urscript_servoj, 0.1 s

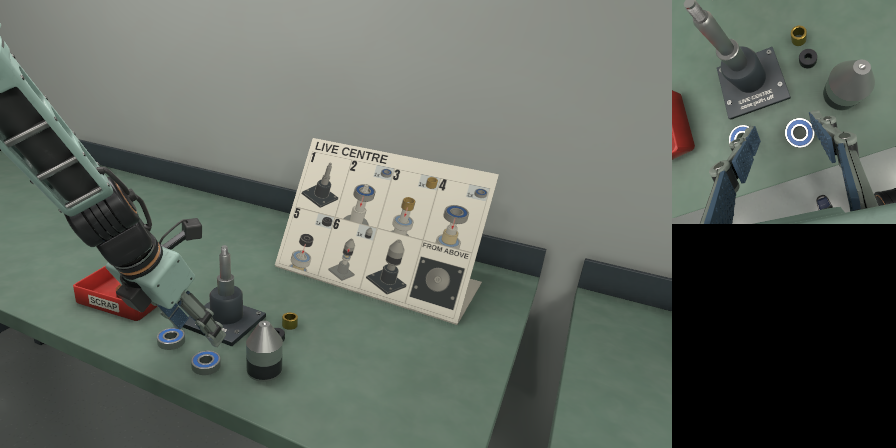R joints -56 20 -33 131 -31 7 -119, 485 142 73, 49 -4 -87, -8 -100 0, 71. Torso joints 349. Base. Camera -59 -362 582, 82 40 -41, 46 -89 5
servoj([-0.9733, 0.3572, -0.5838, 2.2862, -0.5456, 0.1234, -2.0744])
rq_move(124)
set_torso([0.349])
set_base([0.000, 0.000, 0.0000])

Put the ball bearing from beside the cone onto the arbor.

servoj([-0.9901, 0.3722, -0.6221, 2.3159, -0.6179, 0.0910, -1.9969])
